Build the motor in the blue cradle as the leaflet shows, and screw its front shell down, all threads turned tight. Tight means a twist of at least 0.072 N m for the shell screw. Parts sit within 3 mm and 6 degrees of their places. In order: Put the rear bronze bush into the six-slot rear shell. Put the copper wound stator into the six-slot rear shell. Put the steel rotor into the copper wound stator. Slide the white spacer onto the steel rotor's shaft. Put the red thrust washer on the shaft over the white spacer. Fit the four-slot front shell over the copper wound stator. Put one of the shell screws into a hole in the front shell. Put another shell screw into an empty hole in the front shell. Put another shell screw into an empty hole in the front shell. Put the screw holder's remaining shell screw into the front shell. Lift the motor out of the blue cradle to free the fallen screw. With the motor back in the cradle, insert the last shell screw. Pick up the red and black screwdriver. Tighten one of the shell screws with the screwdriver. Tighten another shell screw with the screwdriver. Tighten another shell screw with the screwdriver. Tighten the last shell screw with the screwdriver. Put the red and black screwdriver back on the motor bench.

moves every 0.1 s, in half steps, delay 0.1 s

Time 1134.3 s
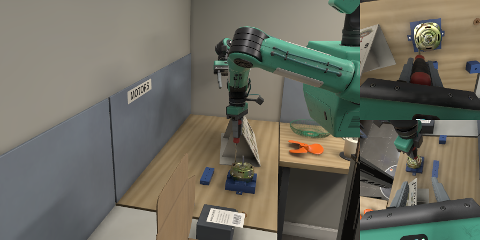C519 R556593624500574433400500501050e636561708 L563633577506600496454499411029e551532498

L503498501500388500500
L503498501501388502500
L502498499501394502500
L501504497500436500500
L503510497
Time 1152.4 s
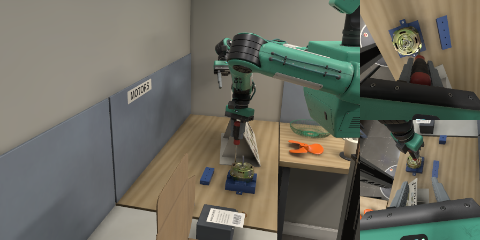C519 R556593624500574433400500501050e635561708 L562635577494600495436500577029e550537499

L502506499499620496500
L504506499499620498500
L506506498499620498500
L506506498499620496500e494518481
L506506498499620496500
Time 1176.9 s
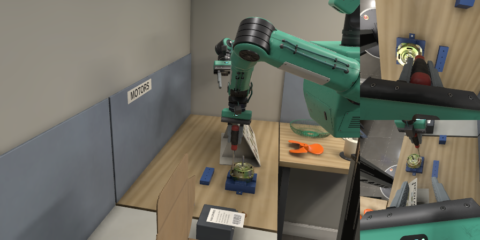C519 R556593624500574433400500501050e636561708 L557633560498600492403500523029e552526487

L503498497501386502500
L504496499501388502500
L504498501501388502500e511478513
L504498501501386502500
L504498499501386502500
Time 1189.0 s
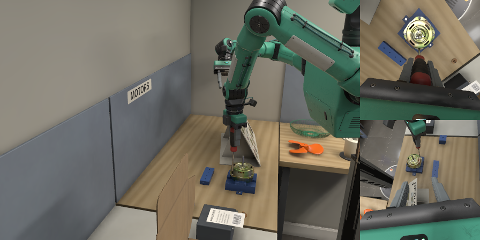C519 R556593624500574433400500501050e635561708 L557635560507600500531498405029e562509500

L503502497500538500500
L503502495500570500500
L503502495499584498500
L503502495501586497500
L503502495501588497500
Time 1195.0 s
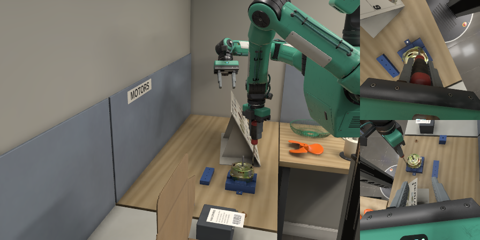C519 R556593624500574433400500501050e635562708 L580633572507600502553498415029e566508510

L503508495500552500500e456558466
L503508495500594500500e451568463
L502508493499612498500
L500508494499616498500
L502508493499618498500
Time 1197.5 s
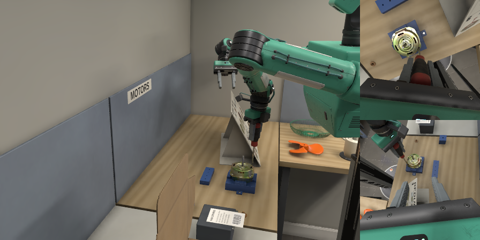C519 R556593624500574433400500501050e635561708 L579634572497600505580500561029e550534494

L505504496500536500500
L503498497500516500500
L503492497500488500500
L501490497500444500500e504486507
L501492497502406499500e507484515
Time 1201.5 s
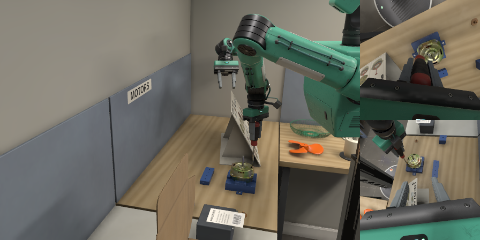C519 R556593624500574433400500501050e635561708 L580634571502600492411499455029e554526503

L499508496499620498500e491526497
L499508496499620498500e492522496
L499508498499620498500e492520496
L499508498500620500500e492518494
L500508500500620500500e494516494
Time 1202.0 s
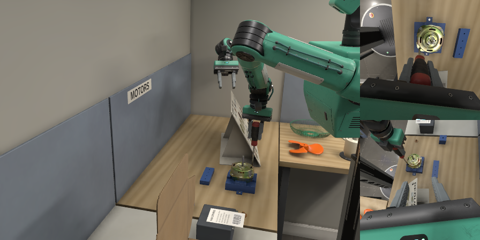C519 R556593624500574433400500501050e635562708 L579634571496600493414500551029e553529501

L500508500499618498500e493518490
L500508500500620500500e491518486
L500508500500620500500e491518484
L500508500499618498500e493518483
L501508502502620499500e492518482
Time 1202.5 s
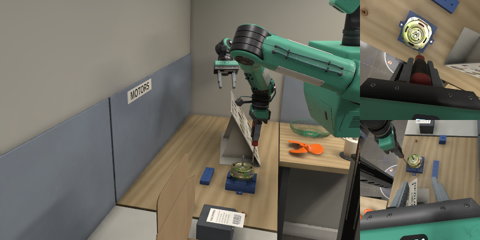C519 R556593624500574433400500501050e635562708 L579634571494600500518501598029e551532497

L504508501502620499500e493518483
L504508501501620497500e493520483
L506508500501612497500e493522483
L506500500501564497500
L506494498501504497500
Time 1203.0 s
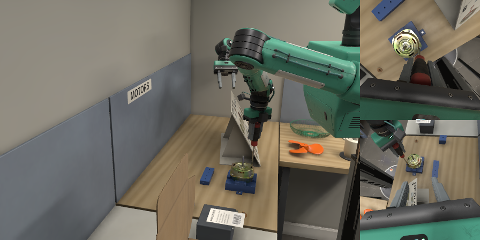C519 R556593624500574433400500501050e635562708 L579634572497600505594501535029e550534493

L501492497502448499500
L501494496501408502500
L501498496501390502500e506486519
L499498496501386502500
L499498498501386502500
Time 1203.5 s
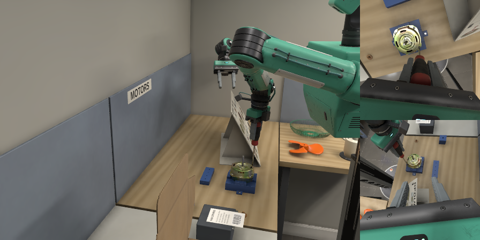C519 R556593624500574433400500501050e635562708 L579633572495600504560500580029e551532495

L501498496503386501500e506490519
L503498495503388501500
L503498495500388500500
L503498495500386500500e507492515
L503498497501386502500
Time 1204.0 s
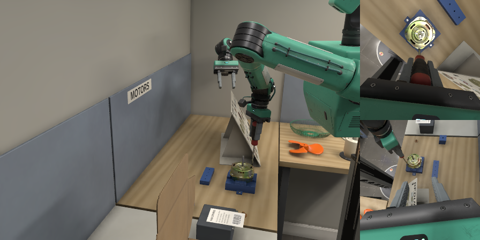C519 R556593624500574433400500501050e635561708 L579633571494600496458501591029e553529500

L505498496501386502500
L505498496501386502500e505488509
L503498495501388502500
L503498497501388502500
L506498498503386501500e508484506
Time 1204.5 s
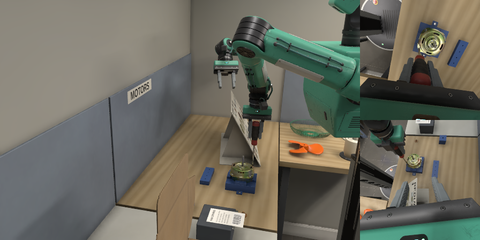C519 R556593624500574433400500501050e635561708 L579633571499600492400500506029e554525503

L504498499503386501500
L504498499501388502500
L504498499501388502500e513476508
L504498499500386500500
L504498501500386500500e522466516
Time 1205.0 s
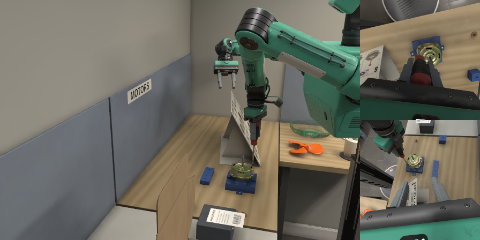C519 R556593624500574433400500501050e635561708 L580633571505600495447499415029e557519504

L504498499501386502500
L503498501501396502500
L502506499500438500500e509490514
L501512497e492514502
L501508497e489516497
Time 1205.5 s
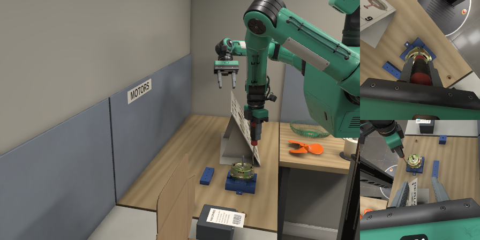C519 R556593624500574433400500501050e635561708 L580634571507600501535498406029e563511508

Le492512500
hold
hold
L501508496500550500500
L501508496500600500500
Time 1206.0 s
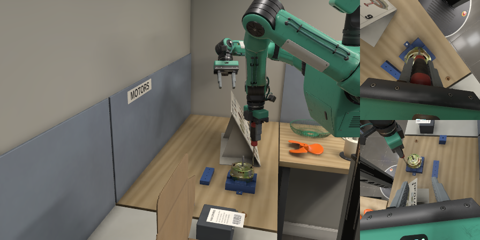C519 R556593624500574433400500501050e635561708 L580634571507600501536498407029e562512508

L500508494500618500500
L500508494500618500500
L500508494499618498500
L500508494499620498500
L500508494499620498500e489528499
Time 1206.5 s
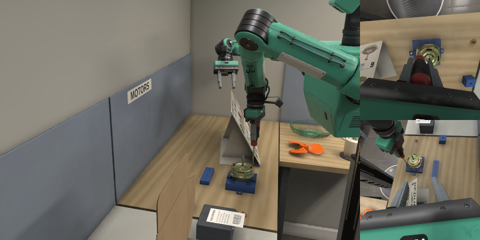C519 R556593624500574433400500501050e635561708 L580634571505600494440499420029e556522503

L500508494499620498500
L499508496498620501500
L499508496498620501500
L499508496499620498500e492518496
L499508498499620498500
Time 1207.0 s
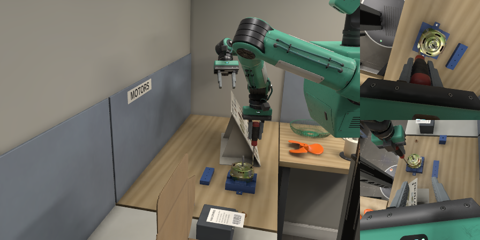C519 R556593624500574433400500501050e635562708 L579634571497600493405499530029e554527502

L500508500499620498500
L500508500499620498500
L500508500500620500500e492516488
L502508499500620500500e494510489
L500508500500620500500e493514483
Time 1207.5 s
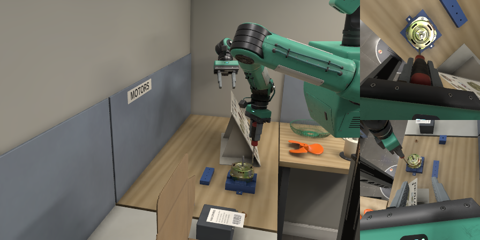C519 R556593624500574433400500501050e635562708 L579634571493600497474501596029e552530500

L501508502501620497500e492518482
L503508501501620497500
L504508501502618499500
L504508501502620499500
L504506501501612497500e493518485
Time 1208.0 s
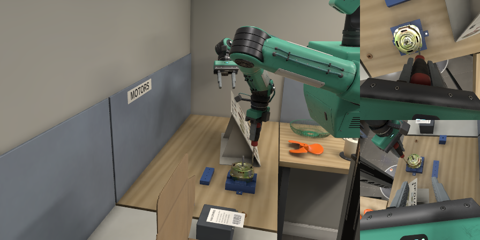C519 R556593624500574433400500501050e635562708 L579634572496600504581501558029e551533494

L504500501501562497500
L504494499504504499500
L501490497503448501500
L501494496501408502500
L501496496500390500500
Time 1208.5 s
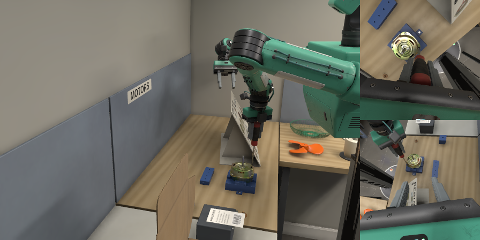C519 R556593624500574433400500501050e635562708 L579633572497600506587500549029e551532494

L501498497500386500500e507486521
L501498497501386502500
L501498496501388502500
L501498496503388501500e505490517
L503498495503386501500
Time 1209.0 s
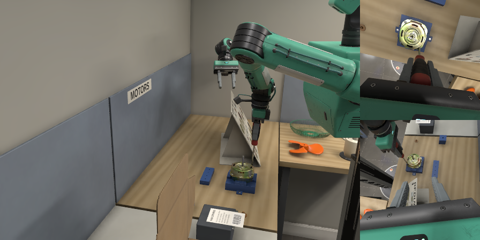C519 R556593624500574433400500501050e635561708 L579633571493600499499500600029e553529499

L503498495501386502500
L503498495500386500500e507492515
L503498497500388500500
L505498496501388502500
L505498496501386502500e507486510
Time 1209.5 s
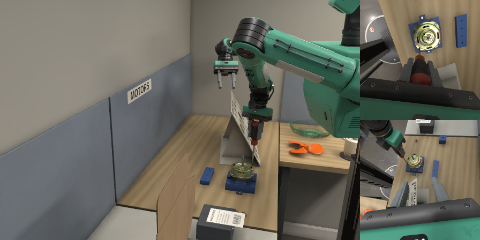C519 R556593624500574433400500501050e635562708 L579633571496600493417500556029e554526502

L503498497503386501500
L503498497501386502500
L505500496501388502500
L506498498501388502500e511478509
L504498501501386502500
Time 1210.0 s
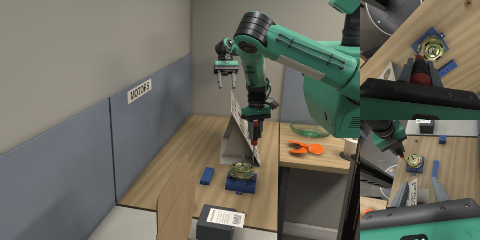C519 R556593624500574433400500501050e635562708 L580633570503600492411499454029e556522503

L504498501501386502500
L504498499503388501500e521466512
L504498499502388499500
L502498499500394500500
L502504499500436500500
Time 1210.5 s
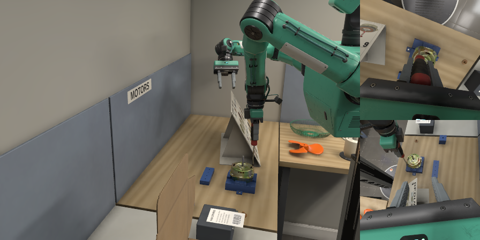C519 R556593624500574433400500501050e635561708 L580633571507600499498499400029e561513507

L502510499e495512506
L501508497e491516499
L501506497e494514500
Le494510502
hold
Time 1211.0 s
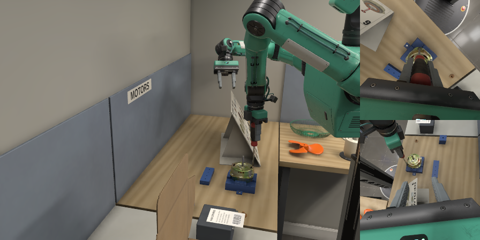C519 R556593624500574433400500501050e635562708 L580634571508600500527498404029e563512508

L501506497500510500500
L501506496500550500500
L503506495500594500500
L502506493500614500500
L500506494500620500500
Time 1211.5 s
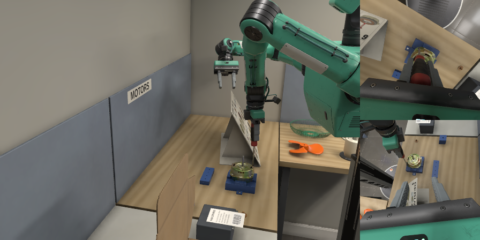C519 R556593624500574433400500501050e635561708 L580634571507600498491498400029e560516506

L500506494499620498500
L499502496497618499500
L501502496500618500500e489526499
L501500496499618498500
L499500498499620498500
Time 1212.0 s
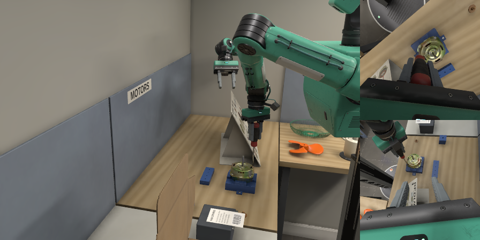C519 R556593624500574433400500501050e635561708 L579635571502600492407499464029e555524504

L499500498499620498500e492520494
L500500500499618498500
L501498497501476502500
hold
L501498497
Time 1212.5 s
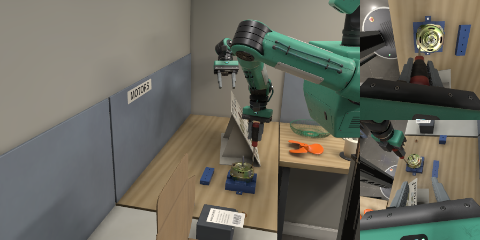C519 R556593624500574433400500501050e635561708 L579635571497600493406500535029e554528502

hold
hold
L499500498500540500500
L497502499500572500500e498508501
L499500498501552502500
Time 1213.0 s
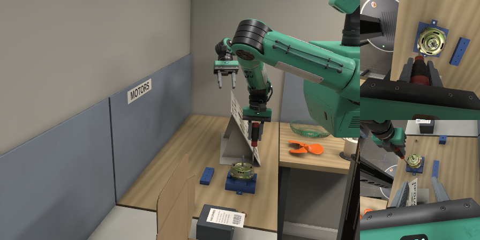C519 R556593624500574433400500501050e635561708 L579635571498600492405500530029e553528502

hold
L500500500501504502500
L498500501501502502500
hold
L499500498503504503500
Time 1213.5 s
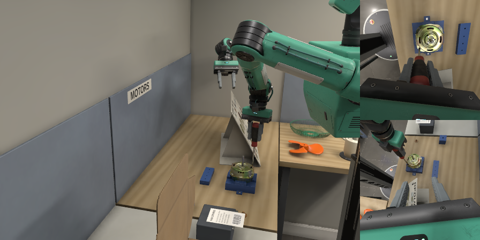C519 R556593624500574433400500501050e635562708 L579635571497600492414501552029e553529502

L499500498503520503500
L500500500501532504500
L500500500501524502500
L500500500503510501500
hold
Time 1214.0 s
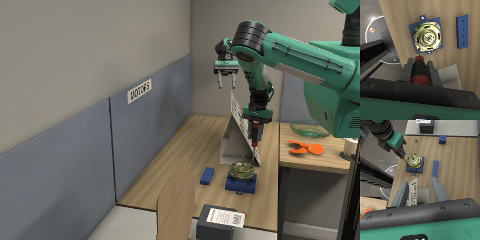C519 R556593624500574433400500501050e635562708 L579635571496600493424501565029e553529502

hold
L500500500503520503500
L500500500501536502500
L500500500501526502500
hold
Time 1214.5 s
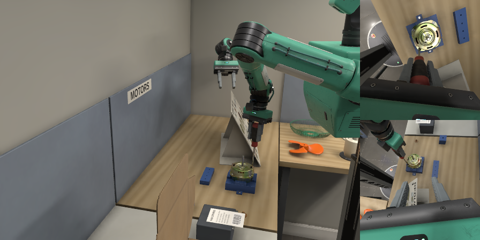C519 R556593624500574433400500501050e635562708 L579635571495600494436501577029e553530501

hold
L500500500503520503500
L500500500503536501500
L500500500503526501500
hold
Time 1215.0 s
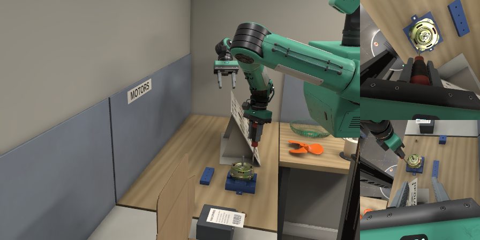C519 R556593624500574433400500501050e635562708 L579635571494600495448501586029e553530501

hold
hold
L502488499
L502478499
L502472499
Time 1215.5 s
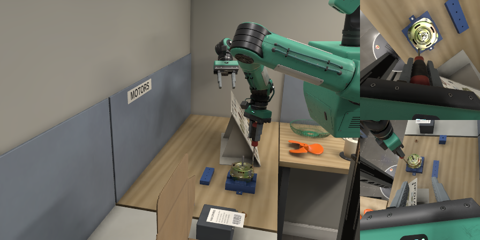C519 R556593624500574433400500501050e635562708 L578634571494600496452501587029e553530501

L503474497e505482494
L503484497
hold
hold
hold
hold
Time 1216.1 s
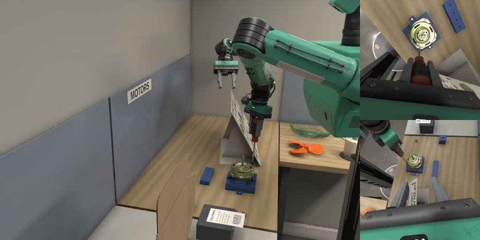C519 R556593624500574433400500501050e635561708 L579630571493600496452500587029e553526499

L503498497502472499500
L503498497502440499500
L503498497500412500500e506492511
L506498498501396502500
L506498498503390501500
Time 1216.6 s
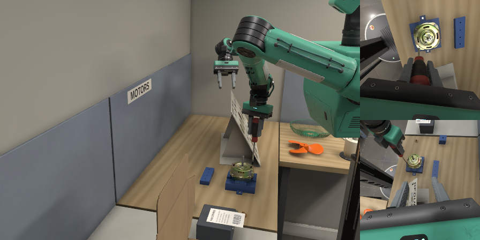C519 R556593624500574433400500501050e635561708 L579630571496600494415500553029e554525500

L506498498503388501500e507484508
L506498498503386501500
L506498498503386501500e512478511
L504498499503388501500
L504498501501388502500
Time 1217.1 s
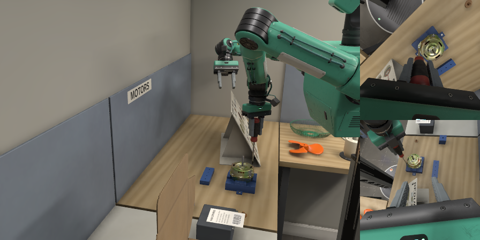C519 R556593624500574433400500501050e635561708 L580630571503600494418499442029e557519503

L504498501501388502500
L504500501501388502500e526462521
L504500499501386504500
L504498499501388504500e526468521
L504498499501394502500e509490508
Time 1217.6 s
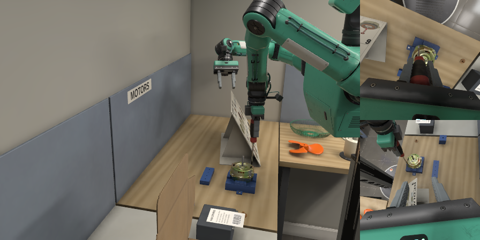C519 R556593624500574433400500501050e635561708 L580630572504600498501498400029e563510508

L502502499500406500500
L501508497500444500500e504502511
L502512499500480500500e491516505
Le489516499
hold
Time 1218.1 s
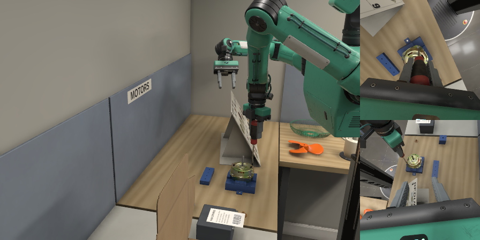C519 R556593624500574433400500501050e635561708 L580632572505600500554497416029e565509510

L503498497
hold
hold
hold
L502500499
L500504500500502500500
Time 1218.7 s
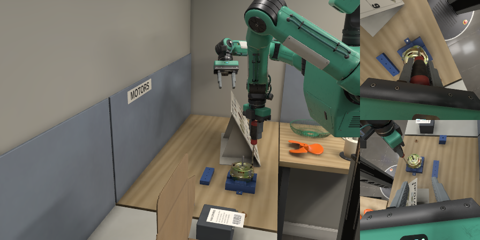C519 R556593624500574433400500501050e635561708 L580632572505600500554497416029e565509510

L500506500500506500500e489516497
L501506497502512499500e484522490
L503506497502514499500e481526487
L503506497500516500500e479530488
L503504497500514500500
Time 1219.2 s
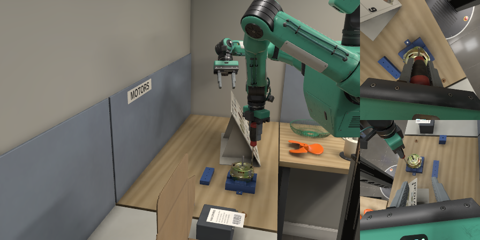C519 R556593624500574433400500501050e635561708 L580635572505600500544498410029e561514508

L503504497500512500500
L503498497500498500500
hold
hold
hold
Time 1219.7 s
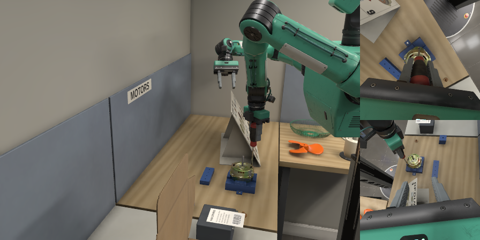C519 R556593624500574433400500501050e635561708 L580635572505600500543498410029e560515507

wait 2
L503500497498506501500
L503500497498518501500
L503500495497554499500
L502500493497594499500
L501500491499612498500
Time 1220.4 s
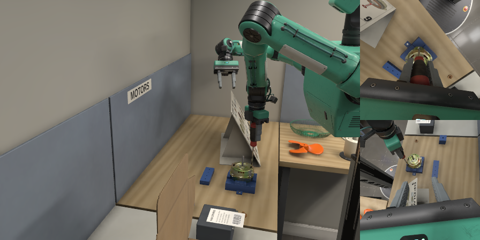C519 R556593624500574433400500501050e635561708 L580635572504600499524498403029e559517507

L501500489499616498500
L500500492499616498500e484530488
L498500492497616499500e491522497
L498502494497616499500
L498502494500616500500
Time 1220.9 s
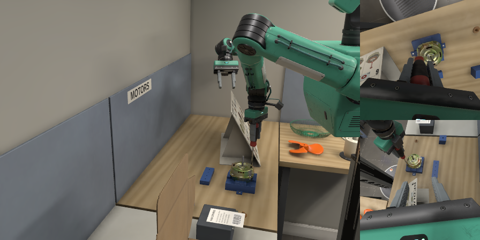C519 R556593624500574433400500501050e635561708 L580635571502600495419499442029e554526502

L496502495500616500500
L495502497499616498500
L496502499497618499500e492518496
L498502501498616501500
L498502501500616500500e496510495
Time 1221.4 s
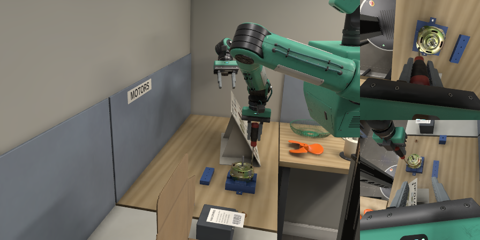C519 R556593624500574433400500501050e635561708 L578635571498600496407499537029e552530499

L499502503499616498500
L501502502499616498500
L501502502500618500500e496514493
L503502503499618498500
L505502503499616498500
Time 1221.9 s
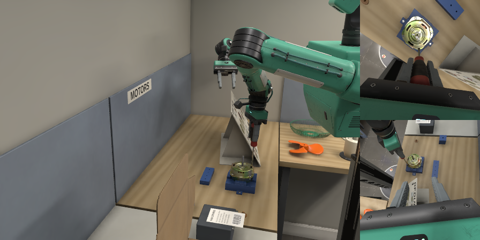C519 R556593624500574433400500501050e635561708 L578635572496600500491499600029e551533497

L505502503500616500500e496512495
L507502502499616498500
L508502500499616498500
L508500500500608500500
L506494498500560500500
